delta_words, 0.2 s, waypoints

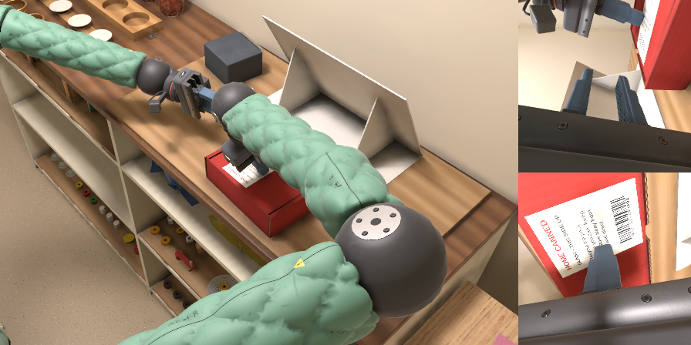R 16 849 822, 24 95 20, 74 -31 60, 0. L -63 797 950, 82 -2 -57, 13 98 16, 30. Base. Camera 939, 1 72 69, 100 -1 0

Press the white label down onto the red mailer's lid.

R right 4 up 4 away 2 tipaway 0 L right 1 up 1 away 1 tipright 1 B500500500
